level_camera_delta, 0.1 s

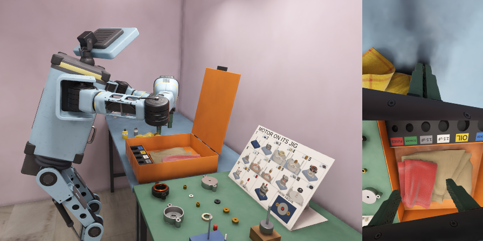R -63 381 1250, 0 100 0, -52 0 85, 81. L -135 624 1753, 1 100 0, 99 -1 15, 3. Base. Camera 642, 1 28 96, 100 -5 0

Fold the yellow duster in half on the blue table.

R500500500 L500496500500500500502 B500500500
